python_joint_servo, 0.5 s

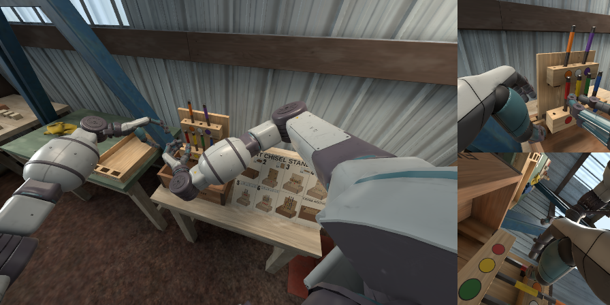R joints 84 38 -110 116 -26 -94 20, 702 -151 251, 70 -71 0, 71 70 1, 19, tips 22 38 153, 30 78 155, 6 78 155. L joints 73 19 -56 59 114 -60 -34, 810 -77 259, -30 -56 -77, -53 77 -36, 69, tips 21 -13 153, 30 -102 154, 6 -103 154. Torso joints 550. Base. Head -32 44. Camera 122 -43 734, 61 -38 -69, -53 -85 0
right.servo_j([1.470, 0.665, -1.914, 2.026, -0.449, -1.633, 0.357])
right.gripper.move(0.019)
right.move_thumb(0.022, 0.038, 0.153)
right.move_index(0.030, 0.078, 0.155)
right.move_middle(0.006, 0.078, 0.155)
left.servo_j([1.269, 0.336, -0.977, 1.036, 1.992, -1.051, -0.595])
left.gripper.move(0.069)
left.move_thumb(0.021, -0.013, 0.153)
left.move_index(0.030, -0.102, 0.154)
left.move_middle(0.006, -0.103, 0.154)
torso.move(0.550)
base.move(0.000, 0.000, 0.000)
head.move(-0.560, 0.766)

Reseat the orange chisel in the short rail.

right.servo_j([1.582, 0.743, -1.864, 2.148, -0.384, -1.606, 0.282])
right.gripper.move(0.018)
right.move_thumb(0.022, 0.039, 0.153)
right.move_middle(0.006, 0.077, 0.155)
